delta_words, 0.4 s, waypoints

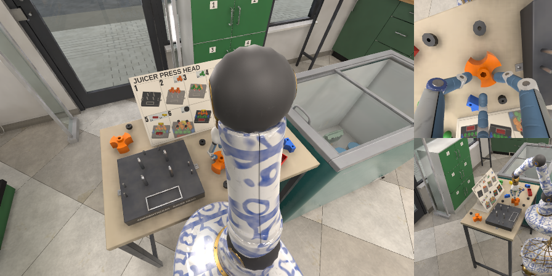R 58 605 420, 0 100 0, -91 0 40, 46, tips 0 -31 147, 27 16 146, -27 16 146. Base. Head -21 51. Camera 692, 0 78 63, 100 0 0

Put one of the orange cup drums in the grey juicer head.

R left 1 down 13 near 3 open 1t500500500i500501500m499500500 B500500500
